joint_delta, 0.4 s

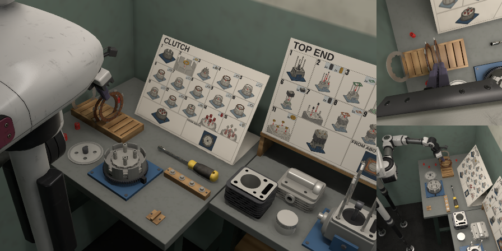R joints -86 89 87 120 -82 -72 -24, 702 171 936, 37 -8 -92, -19 -98 1, 2. Torso joints 645. Base. Camera -182 -522 1643, 74 33 -59, 45 -89 6

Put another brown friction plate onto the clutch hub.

R494479444433317451588498 T502 B500500500
